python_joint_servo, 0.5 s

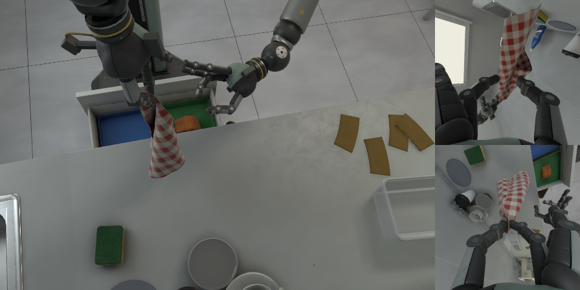R joints 139 -2 -119 60 -73 52 -9, 612 32 1236, 20 17 -96, -94 30 -14, 0, tips 0 -8 146, 23 77 145, 0 8 148, -23 87 142. L joints 82 76 -121 116 27 28 -6, 523 164 1006, 44 -90 3, 88 42 -23, 27, tips 0 23 145, 23 -103 129, 0 -22 147, -23 -100 131. Torso joints 685. Base. Camera 927 49 1786, -34 14 -93, 21 98 7
right.servo_j([2.425, -0.032, -2.069, 1.044, -1.283, 0.899, -0.153])
right.gripper.move(0.000)
right.move_thumb(0.000, -0.008, 0.146)
right.move_index(0.023, 0.077, 0.145)
right.move_middle(0.000, 0.008, 0.148)
right.move_ring(-0.023, 0.087, 0.142)
left.servo_j([1.438, 1.331, -2.104, 2.031, 0.468, 0.483, -0.099])
left.gripper.move(0.027)
left.move_thumb(0.000, 0.023, 0.145)
left.move_index(0.023, -0.103, 0.129)
left.move_middle(0.000, -0.022, 0.147)
left.move_ring(-0.023, -0.100, 0.131)
torso.move(0.685)
base.move(0.000, 0.000, 0.000)

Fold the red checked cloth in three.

right.servo_j([2.477, -0.038, -2.119, 1.072, -1.232, 0.965, -0.167])
right.move_thumb(0.000, 0.008, 0.138)
right.move_index(0.023, 0.078, 0.145)
right.move_middle(0.000, -0.015, 0.136)
right.move_ring(-0.023, 0.090, 0.139)
left.servo_j([1.130, 0.958, -1.816, 1.498, 0.895, 0.948, 0.610])
left.gripper.move(0.030)
left.move_thumb(0.000, 0.024, 0.145)
left.move_middle(0.000, -0.023, 0.147)
left.move_ring(-0.023, -0.103, 0.128)
